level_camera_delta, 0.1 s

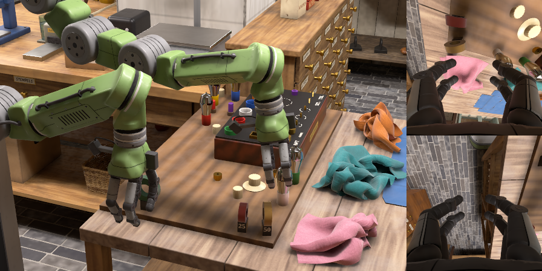R -136 670 1073, 0 100 0, 38 0 93, 40, tips 18 -28 146, 18 28 146, -18 28 146, -18 -28 146. L 165 679 1245, 18 98 -1, 11 -1 99, 66, tips 18 41 146, 18 -41 147, -18 -41 147, -18 41 147. Base. Camera 821, 0 43 90, 100 0 0

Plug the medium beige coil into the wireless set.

R500500500500500500501t500500500i500500500m500500500r500500500 L490512462499489497501t500500500i500500500m500500500r500500500 B500500500
